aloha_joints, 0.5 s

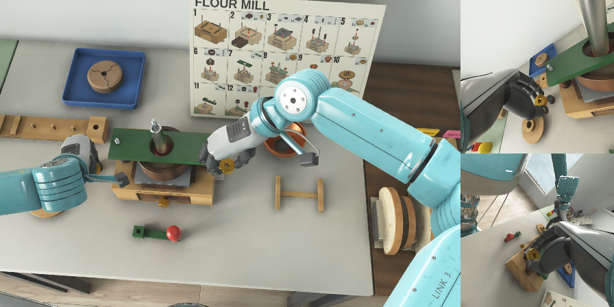R joints 90 44 -92 100 119 -60 -57, 416 -109 218, -1 5 -100, -23 97 5, 22, tips 15 27 125, 24 64 126, 6 64 125. L joints 56 39 -74 125 23 -106 95, 423 168 136, 1 1 -100, -92 -39 -2, 22, tips 15 -28 125, 25 -65 125, 6 -65 125. Torso joints 407. Base. Camera 119 -123 918, 42 1 -91, 6 -100 2
[0.981, 0.676, -1.295, 2.190, 0.407, -1.844, 1.656, 0.23, 0.015, -0.028, 0.125, 0.025, -0.065, 0.125, 0.006, -0.065, 0.125, 1.567, 0.774, -1.612, 1.749, 2.079, -1.052, -1.003, 0.23, 0.015, 0.027, 0.125, 0.024, 0.064, 0.126, 0.006, 0.064, 0.125, 0.407, 0.000, 0.000, 0.000]

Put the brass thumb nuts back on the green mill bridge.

[1.519, 0.443, -1.593, 1.947, 0.958, -2.015, 2.244, 0.07, 0.016, -0.043, 0.121, 0.023, -0.058, 0.123, 0.006, -0.059, 0.122, 1.548, 0.403, -1.558, 1.193, 2.211, -1.501, -1.592, 0.08, 0.016, 0.040, 0.121, 0.022, 0.056, 0.124, 0.006, 0.059, 0.123, 0.409, 0.000, 0.000, 0.000]
